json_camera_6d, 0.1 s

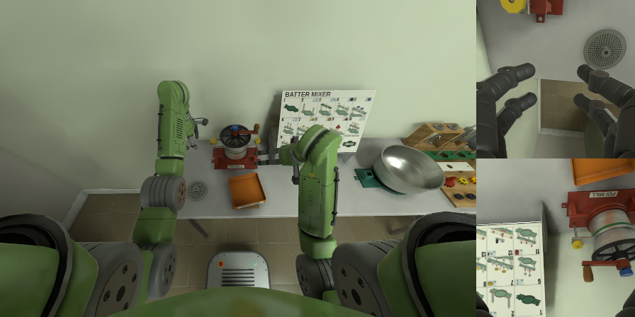R 170 3 604, -3 13 99, -100 -1 -3, 126, tips 18 -100 127, 18 103 128, -18 103 128, -18 -103 128. L -210 -76 722, -2 51 86, 5 86 -51, 43, tips 18 30 147, 18 -29 147, -18 -29 147, -18 29 147. Base. Head 0 55. Camera 804, 0 -58 -82
{"right": {"position": [0.170, 0.003, 0.604], "rotation": [-0.006, 0.992, -0.126, -0.999, -0.010, -0.032], "gripper": 0.126, "thumb": [0.018, -0.100, 0.127], "index": [0.018, 0.103, 0.128], "middle": [-0.018, 0.103, 0.128], "ring": [-0.018, -0.103, 0.128]}, "left": {"position": [-0.210, -0.076, 0.722], "rotation": [0.999, -0.030, 0.041, 0.047, 0.860, -0.508], "gripper": 0.043, "thumb": [0.018, 0.030, 0.147], "index": [0.018, -0.029, 0.147], "middle": [-0.018, -0.029, 0.147], "ring": [-0.018, 0.029, 0.147]}, "base": [0.000, 0.000, 0.000], "head": [-0.005, 0.955]}

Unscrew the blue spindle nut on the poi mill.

{"right": {"position": [0.171, 0.003, 0.604], "rotation": [-0.007, 0.992, -0.127, -0.999, -0.011, -0.033], "gripper": 0.126, "thumb": [0.018, -0.102, 0.126], "index": [0.018, 0.103, 0.128], "middle": [-0.018, 0.103, 0.128], "ring": [-0.018, -0.103, 0.128]}, "left": {"position": [-0.164, -0.102, 0.718], "rotation": [0.994, 0.098, -0.050, -0.110, 0.847, -0.521], "gripper": 0.043, "thumb": [0.018, 0.030, 0.147], "index": [0.018, -0.029, 0.147], "middle": [-0.018, -0.029, 0.147], "ring": [-0.018, 0.029, 0.147]}, "base": [0.000, 0.000, 0.000], "head": [-0.003, 0.955]}
